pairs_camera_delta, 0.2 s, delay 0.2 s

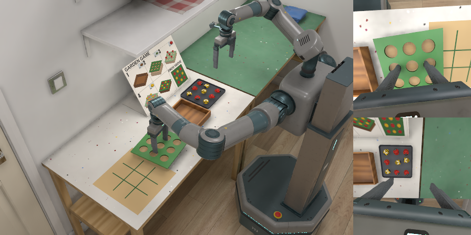R 262 -319 2038, 2 72 69, 69 -51 51, 128. L -80 134 1801, 2 72 69, -51 61 -61, 83. Base. Camera 1390, -2 -72 -69

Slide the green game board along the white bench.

R: position x=+0 y=+0 z=+0 rotation rx=+0.0 ry=-0.1 rz=+0.1 | L: position x=-9 y=-13 z=+13 rotation rx=-0.3 ry=+0.2 rz=+0.6 grip=-13
